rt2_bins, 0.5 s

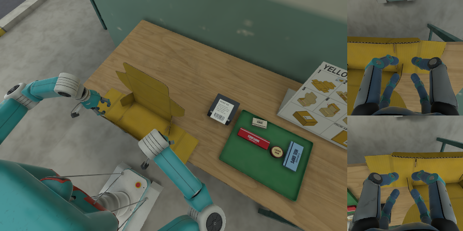R 433 -190 933, 17 9 -98, 74 65 19, 39, tips 0 -26 123, 26 0 123, 0 26 123, -26 0 123. L 458 152 925, 14 -10 -99, -66 74 -16, 38, tips 0 26 123, 26 0 123, 0 -26 123, -26 0 123. Base. Camera 337 -332 1632, 32 22 -92, 49 -87 -4

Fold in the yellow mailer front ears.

0 98 125 116 113 128 113 177 128 128 128 128 128 128 128 128 128 128 128 128 97 134 116 143 125 140 177 128 128 128 128 128 128 128 128 128 128 128 128 128 128 128
